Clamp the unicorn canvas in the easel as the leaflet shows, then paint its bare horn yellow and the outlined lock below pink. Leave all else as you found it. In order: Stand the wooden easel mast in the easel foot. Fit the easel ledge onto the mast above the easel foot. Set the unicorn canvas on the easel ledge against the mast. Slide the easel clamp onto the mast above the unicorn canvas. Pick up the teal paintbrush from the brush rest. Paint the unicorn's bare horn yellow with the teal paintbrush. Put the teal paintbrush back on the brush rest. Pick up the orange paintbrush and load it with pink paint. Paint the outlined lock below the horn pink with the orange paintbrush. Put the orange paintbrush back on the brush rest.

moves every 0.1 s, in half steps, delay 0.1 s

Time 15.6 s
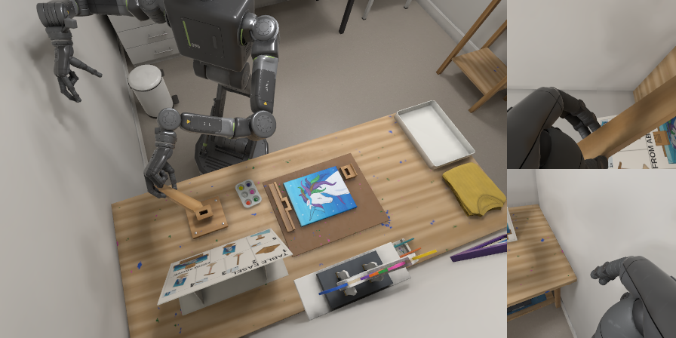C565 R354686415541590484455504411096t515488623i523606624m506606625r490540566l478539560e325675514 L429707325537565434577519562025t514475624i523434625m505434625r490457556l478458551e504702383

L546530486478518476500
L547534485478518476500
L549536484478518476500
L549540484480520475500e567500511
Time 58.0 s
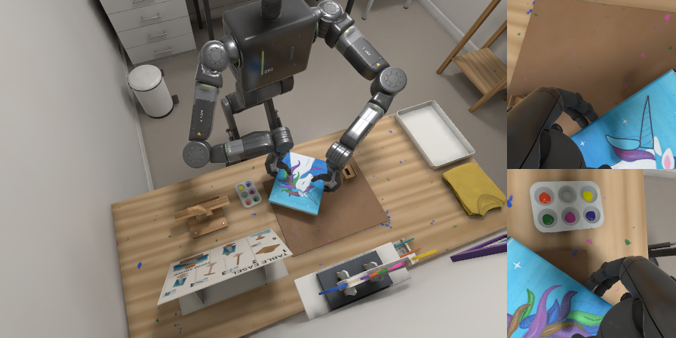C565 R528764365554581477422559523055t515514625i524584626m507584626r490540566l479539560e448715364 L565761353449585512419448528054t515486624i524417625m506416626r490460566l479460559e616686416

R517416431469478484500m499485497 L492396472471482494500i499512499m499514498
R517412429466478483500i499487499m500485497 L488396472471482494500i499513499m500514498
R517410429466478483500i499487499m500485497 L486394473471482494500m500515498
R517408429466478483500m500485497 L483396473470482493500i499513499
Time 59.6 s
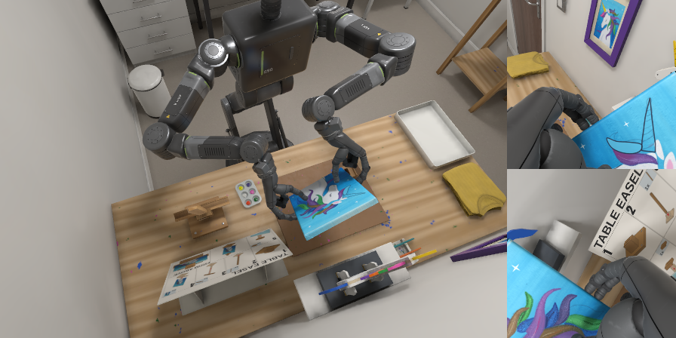C565 R530697307590532471457559432050t515514625i523579625m506580625r490540566l479539560e426687360 L565684324497566425400494499050t515485624i524421626m507420625r490460566l479460559e602648409

hold
Rm500485497
hold
Ri499490499 B499499499
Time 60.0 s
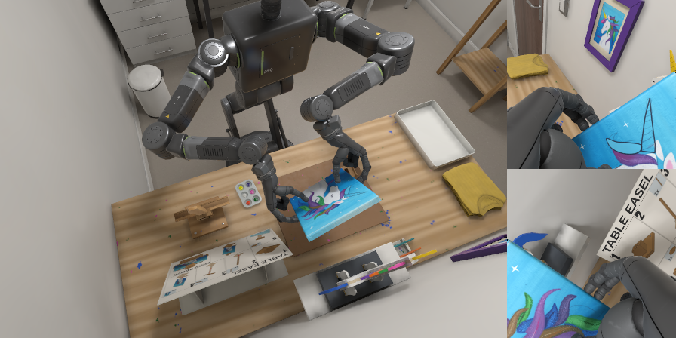C565 R530696306591531471458558430049t515514625i524578625m506579625r490540566l479539560e426687360 L566682324498565424400494497049t515485624i524421625m506420625r490460566l479460559e601648408

Rm500485497 B493496493
B482491483
Ri499490499 Li499510498 B470486472
B460481463
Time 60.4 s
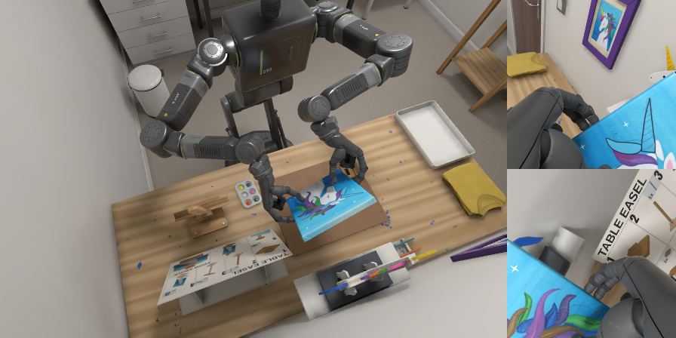C565 R526696307590531469457558431050t515514625i524578625m507579625r490540566l479539560e421687364 L561683324497565424400494499049t515485624i524421625m506420625r490460566l479460559e597648409

Ri499491499m500485497 B451477455
B443474447
Li499509499 B439473444
Lm500515497 B438473442
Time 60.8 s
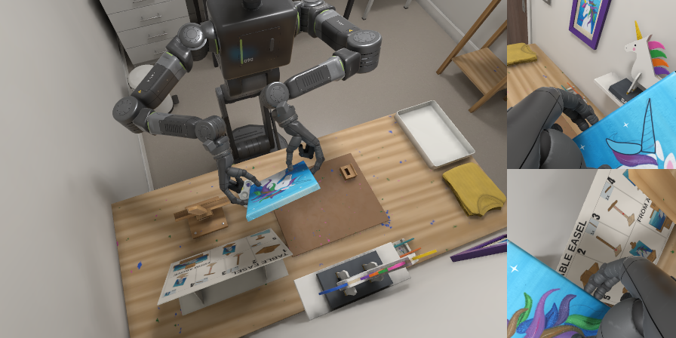C565 R490696322586530458449558437050t515514625i524579625m507580625r490540566l479539560e394687390 L527682334487565425401494512049t515485624i523422625m506421625r490460566l479460559e574647413

Ri498491499 Li499508500 B438473442
B441474444
B446475449
B454479457
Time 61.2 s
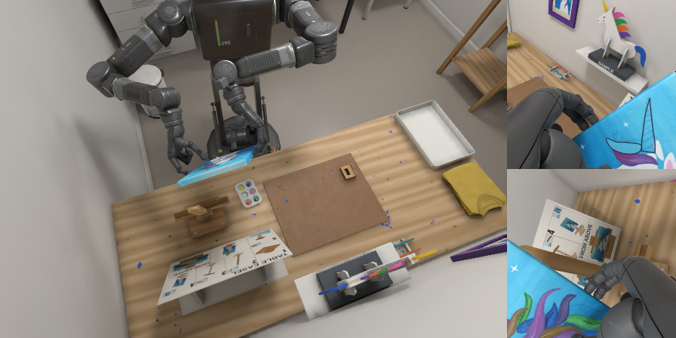C565 R447696346578530445439558446050t515514625i524579625m507580625r490540566l479539560e365687429 L486682352475565428404494528050t515485624i523421625m506420625r490460566l479460559e546648422

Li500509499 B462483465
Ri499492500 B473487475
B485492485
Rm499484498 Li499508499
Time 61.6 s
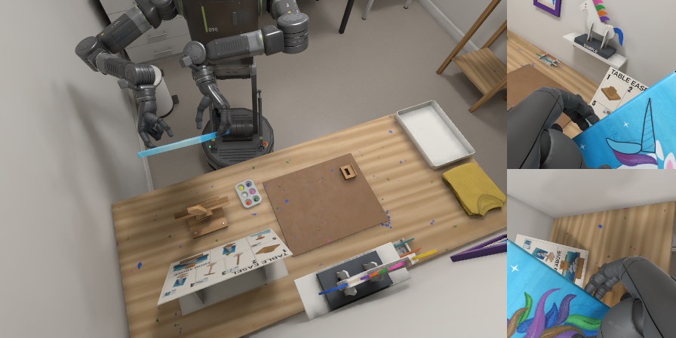C565 R422695366571530437434558453050t515514625i523579625m507580625r490540566l479539560e349687456 L461682368468565431408495538049t515485624i524421625m506420625r490460566l479460559e529648430

Ri499491499m499484497
hold
Rm500483496
hold
